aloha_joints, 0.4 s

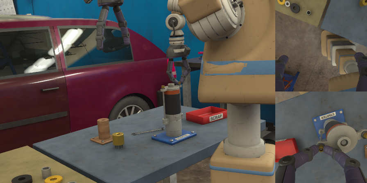R joints 122 39 -115 133 -70 15 135, 295 -254 232, 0 0 -100, 68 73 0, 6, tips 0 -12 146, 0 11 146. L joints 159 28 -122 115 -71 54 -102, 301 240 426, 0 0 -100, 0 -100 0, 126, tips 0 75 146, 0 -74 147. Torso joints 562. Base. Camera -158 1050 470, 43 -88 -19, -90 -43 -7
[2.769, 0.497, -2.135, 2.009, -1.243, 0.946, -1.773, 1.00, 0.000, 0.075, 0.146, 0.000, -0.074, 0.147, 2.136, 0.673, -2.006, 2.329, -1.226, 0.262, 2.354, 0.05, 0.000, -0.012, 0.146, 0.000, 0.011, 0.146, 0.562, 0.000, 0.000, 0.000]

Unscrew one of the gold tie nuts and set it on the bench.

[2.768, 0.498, -2.135, 2.011, -1.242, 0.945, -1.771, 1.00, 0.000, 0.075, 0.146, 0.000, -0.074, 0.147, 2.158, 0.663, -2.036, 2.331, -1.201, 0.264, 1.474, 0.00, 0.000, -0.006, 0.143, 0.000, 0.001, 0.142, 0.562, 0.000, 0.000, 0.000]
